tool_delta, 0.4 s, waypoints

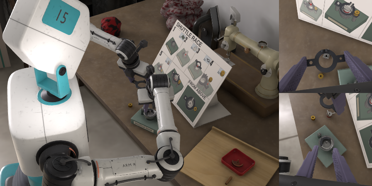R 48 1069 1211, -7 87 49, 99 -1 16, 37. L 12 1077 1378, 24 90 35, 83 0 -56, 96. Camera 1189, 0 63 77, 100 0 0

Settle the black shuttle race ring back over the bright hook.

R421496456497496508500 L446567479501499500490
